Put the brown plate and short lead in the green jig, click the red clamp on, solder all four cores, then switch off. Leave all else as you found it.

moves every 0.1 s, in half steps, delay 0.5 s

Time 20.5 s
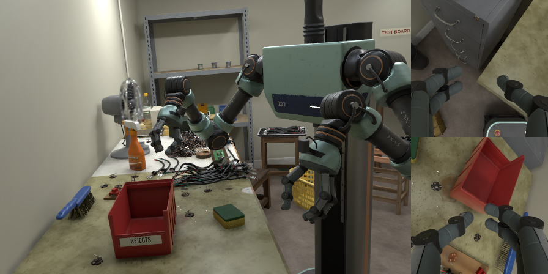C513 R465573524479578441429447454015t500483646i512515647m488515647e505584611 L549582421453583469442497581046t500533645i512469646m488469646e636580450

B501505508
hold
hold
hold
hold
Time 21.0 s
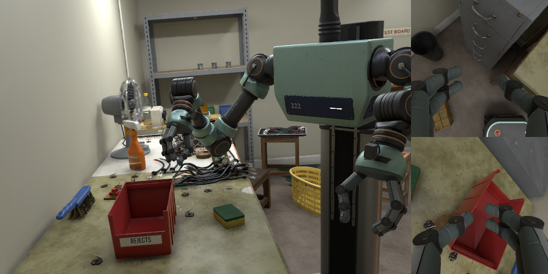C513 R476573499487578439435446446015t500483646i512515647m488515647e505584587 L572582406457583464432497574046t500533645i512469646m488469646e657581445

hold
R488512523508510504500
R472528545515520506500
R458542570522530508500
R452546580523534507500
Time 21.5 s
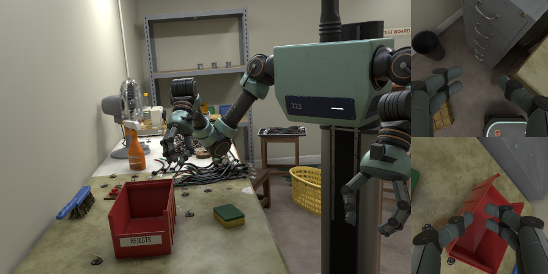C513 R476573498487578439436446445015t500483646i512515647m488515647e505584584 L573582405457583463432497573046t500533645i512469646m488469646e659581445

R446548590524536504500
R443546595524536501500
R444540599523536494500
R444534602523534487500
R445526604521530478500
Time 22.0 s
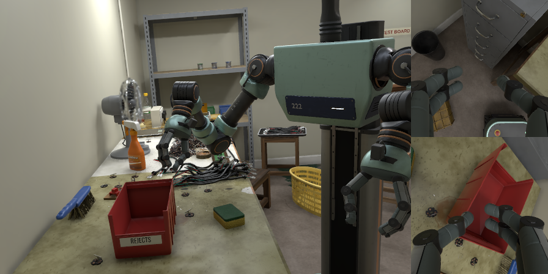C513 R470579507476583451430450450015t500483646i512515647m488515647e505583591 L573582405457583463432497573046t500533645i512469646m488469646e659581445

R446520605519526469500
R451516601518524465500
R455518593518524465500
R462528580517520471500
R471538562512514477500
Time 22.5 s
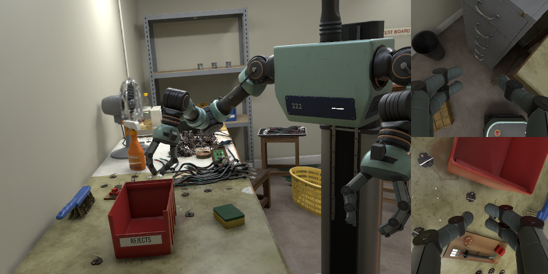C513 R455591532469593478414463465015t500483646i512515647m488515647e500568613 L573582405457583463432497573046t500533645i512469646m488469646e659581445

R484542541509508485500
R493540523507506492500
R500526510
hold
hold
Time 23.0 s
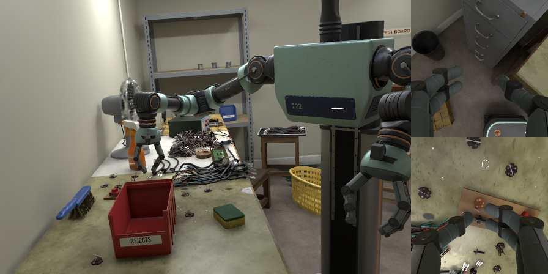C513 R444597556495600497402494480015t500483646i512515647m488515647e494552621 L573582405457583463432497573046t500533645i512469646m488469646e659581445

hold
hold
hold
R500498500
hold
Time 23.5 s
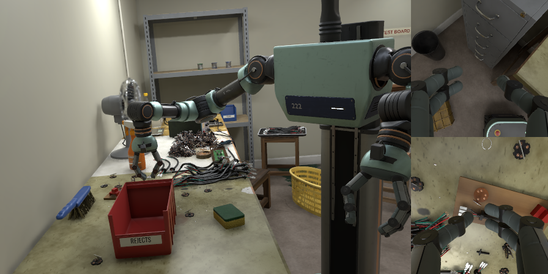C513 R442604561500600500401500483015t500483646i512515647m488515647e496557619 L573582405457583463432497573046t500533645i512469646m488469646e659581445

hold
hold
R504516502
R508536504
R511548504
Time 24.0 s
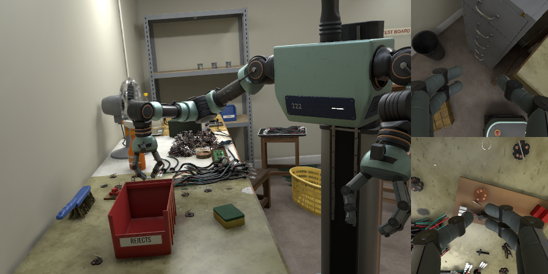C513 R442604561500600500401500483015t500483646i512515647m488515647e496557618 L573582405457583463432497573046t500533645i512469646m488469646e659581445

R508544504
R504536502
R503526503
R503514500
hold
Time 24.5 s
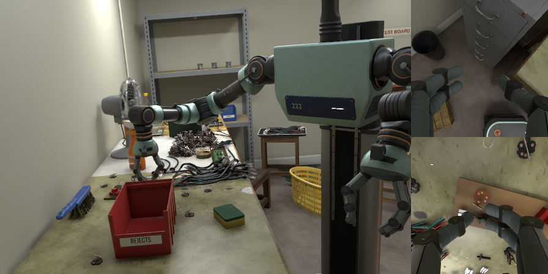C513 R443609561500600500401500484015t500483646i512515647m488515647e497559618 L573582405457583463432497573046t500533645i512469646m488469646e659581445

hold
Rt500505500i500496500m500496500
Ri500495500m500495500
Rt500506500i500495500m500495500
Rt500506500i500495500m500495500
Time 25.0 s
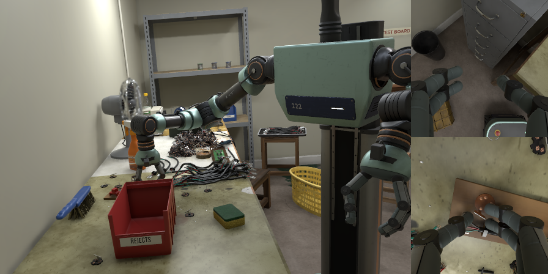C513 R443617561500600500401500483015t500483646i512515647m488515647e499563617 L573582405457583463432497573046t500533645i512469646m488469646e659581445

Rt500505500i500495500m500495500
Rt500505500i500495500m500495500
Rt500503499i500498499m500498499
R501494502t500506497i500496498m500496498
R501488502t500507497i500495498m500495498
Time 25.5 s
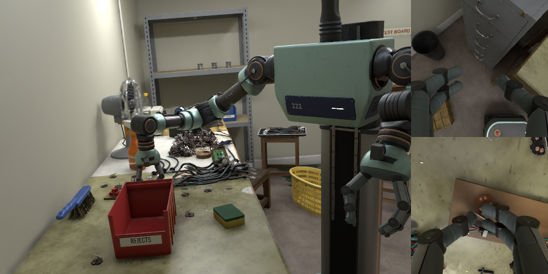C513 R443617561500600500401500483005t500489646i512510647m488510647e499563617 L573582405457583463432497573046t500533645i512469646m488469646e659581445

R501480502
R503472500
R503466500t500504498i500495498
R501464502
R501474502
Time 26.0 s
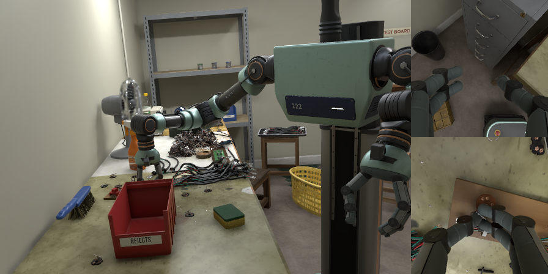C513 R443616561500600500401500483000t500495645i512506646m488505646e499563617 L573582405457583463432497573046t500533645i512469646m488469646e659581445

hold
hold
hold
R486474499499484506500
R468448495499464511500
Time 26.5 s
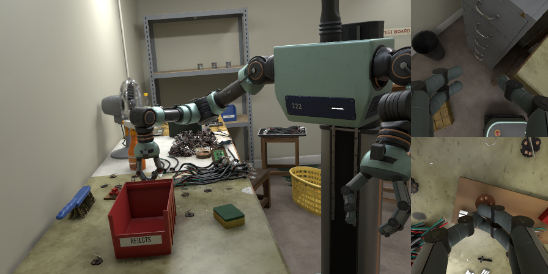C513 R443609561500600500401500483000t500496645i512505646m488504646e497559619 L573582405457583463432497573046t500533645i512469646m488469646e659581445

R450440492499444518500
R438448491502434522500
R436446490502434522500
R444444491502444519500
R466460496502466512500
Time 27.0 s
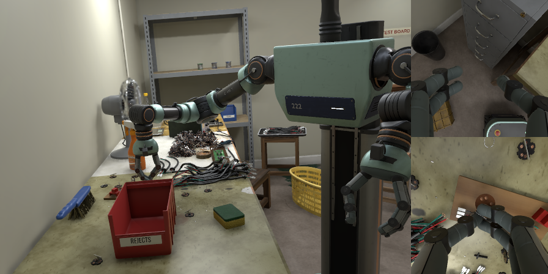C513 R441606561497600500403498476000t500495645i512505646m488504646e496558619 L573582405457583463432497573046t500533645i512469646m488469646e659581445

R489482499501486504500
hold
hold
B500500499
B498501493
